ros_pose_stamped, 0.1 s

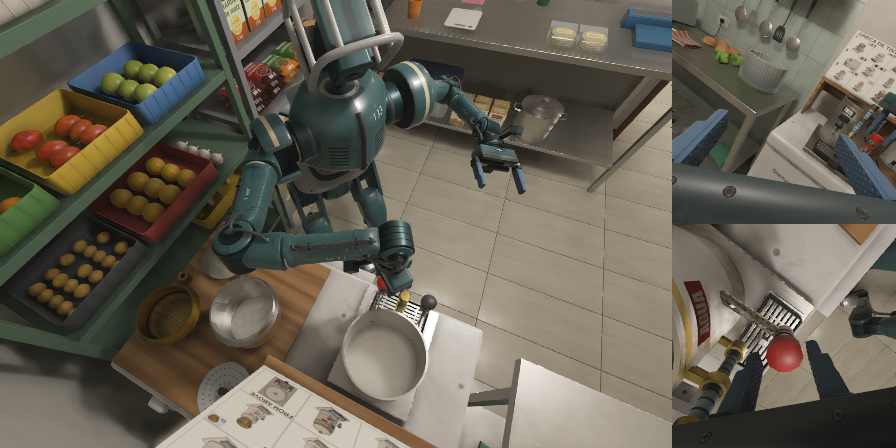R 468 -128 179, -1 1 -100, -100 9 1, 45. L 403 286 207, 86 -51 -7, -48 -84 25, 110. Base. Camera 661 -325 863, -49 21 -84, 48 88 -6
right_pose: {position: {x: 0.4675, y: -0.1285, z: 0.1785}, orientation: {x: 0.674, y: -0.738, z: -0.008, w: 0.002}}
right_gripper: {position: 0.0454}
left_pose: {position: {x: 0.4033, y: 0.2864, z: 0.2073}, orientation: {x: 0.724, y: -0.101, z: 0.630, w: 0.262}}
left_gripper: {position: 0.1100}
base: {forward: 0.0000, left: 0.0000, turn_left: 0.000}

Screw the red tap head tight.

right_pose: {position: {x: 0.4677, y: -0.1284, z: 0.1786}, orientation: {x: 0.830, y: -0.558, z: -0.007, w: 0.004}}
left_pose: {position: {x: 0.4034, y: 0.2864, z: 0.2074}, orientation: {x: 0.724, y: -0.101, z: 0.630, w: 0.262}}
